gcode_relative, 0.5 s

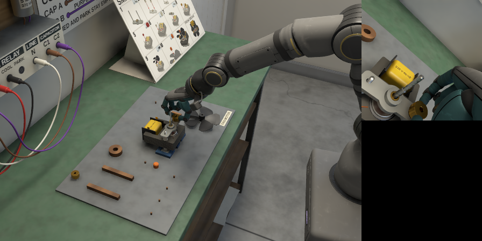R 549 -56 932, 0 1 -100, 94 -33 0, 7, tips 13 25 91, 15 52 92, 5 37 53. Base. Camera 339 749 1608, 18 -75 -63, -96 -26 3

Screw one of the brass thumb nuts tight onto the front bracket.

G91 G1 X0.1 Y-0.6 Z0.9 A0.0 B0.1 C-19.5 S0.0
